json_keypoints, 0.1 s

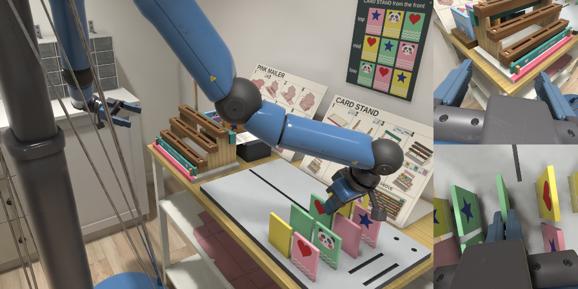R 432 -478 111, 5 49 -87, 99 -10 0, 7. L 304 376 119, 65 -71 -25, -76 -62 -19, 94. Base. Camera -253 -914 666, 54 72 -44, 80 -61 -1
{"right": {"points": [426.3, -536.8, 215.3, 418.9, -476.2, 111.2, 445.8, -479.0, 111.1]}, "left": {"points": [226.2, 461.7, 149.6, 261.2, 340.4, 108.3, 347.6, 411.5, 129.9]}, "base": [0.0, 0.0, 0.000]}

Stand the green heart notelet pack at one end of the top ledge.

{"right": {"points": [426.7, -532.9, 238.4, 420.7, -472.4, 134.2, 445.0, -474.9, 134.2]}, "left": {"points": [226.1, 461.8, 149.6, 261.0, 340.5, 108.3, 347.5, 411.6, 129.9]}}
